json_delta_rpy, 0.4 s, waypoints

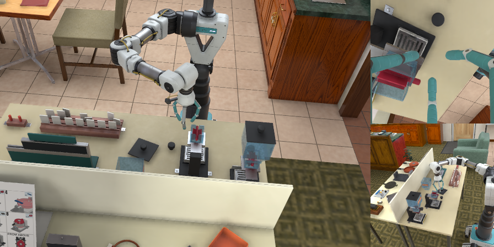R 559 -34 193, -8 5 -100, -100 1 8, 50, tips 0 -31 200, 27 16 200, -27 16 199. Camera 1705 33 1357, -70 -4 -71, -12 99 6

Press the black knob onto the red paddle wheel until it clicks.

{"arm": {"position": {"x": -0.8, "y": -49.6, "z": -82.0}, "rotation": {"roll": 1.7, "pitch": -8.1, "yaw": 27.6}, "thumb": {"thumb_x": 0.0, "thumb_y": -0.1, "thumb_z": 0.0}, "index": {"index_x": 0.1, "index_y": 0.1, "index_z": -0.1}, "middle": {"middle_x": -0.2, "middle_y": 0.0, "middle_z": 0.3}}}
